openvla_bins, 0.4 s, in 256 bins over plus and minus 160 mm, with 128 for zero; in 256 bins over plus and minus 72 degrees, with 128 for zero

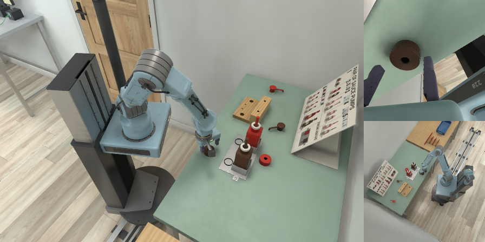R 95 127 1099, 4 70 72, -86 39 -32, 69. Base. Camera 925, -4 -70 -72

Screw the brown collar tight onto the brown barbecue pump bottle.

133 135 139 128 128 128 245 128 128 128
